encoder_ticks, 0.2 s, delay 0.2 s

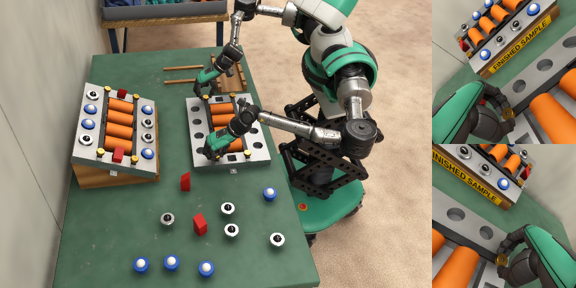R joints 106 27 -96 105 55 -81 87, 545 -4 53, 1 0 -100, 100 -7 1, 17, tips 9 31 124, 24 61 125, 7 65 126, -10 40 60, -21 39 55. L joints 90 81 -79 112 69 -58 33, 541 337 52, 1 0 -100, -100 7 -1, 17, tips 19 -32 124, 23 -66 125, 5 -61 124, -10 -40 60, -21 -40 54. Torso joints 187. Base. Camera 658 1310 1061, -8 -71 -70, -99 12 0
3254,2354,952,3242,2677,1131,3035,17,9,31,124,24,61,125,7,65,126,-10,40,60,-21,39,55,3068,2965,1151,3327,2831,1389,2422,17,19,-32,124,23,-66,125,5,-61,124,-10,-40,60,-21,-40,54,187,0,0,2048

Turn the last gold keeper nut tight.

3243,2259,962,3158,2704,941,3279,0,22,61,111,22,48,120,5,45,117,-10,41,57,-21,40,52,3053,2958,1172,3235,3100,1436,1956,0,17,-59,112,21,-49,119,6,-50,119,-10,-41,57,-21,-41,52,189,0,0,2048
